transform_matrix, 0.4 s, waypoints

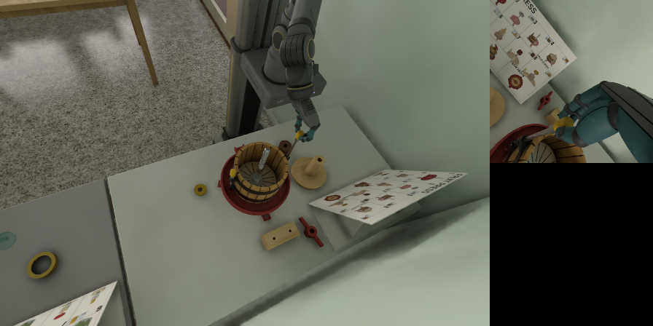R 442 -173 333, 0 0 -100, 99 11 0, 10, tips 13 26 105, 21 47 106, 6 50 105. Base. Camera 693 -522 832, -39 28 -88, 40 91 11
matrix: -0.108 0.994 -0.001 0.442 0.994 0.108 -0.001 -0.173 0.000 -0.001 -1.000 0.333; gripper: 0.010; thumb: 0.013 0.026 0.105; index: 0.021 0.047 0.106; middle: 0.006 0.050 0.105
base: 0.000 0.000 0.000

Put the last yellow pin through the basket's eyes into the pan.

matrix: -0.108 0.994 -0.001 0.442 0.994 0.108 -0.001 -0.173 -0.001 -0.001 -1.000 0.286; gripper: 0.000; thumb: 0.015 0.038 0.101; index: 0.019 0.040 0.103; middle: 0.005 0.044 0.103
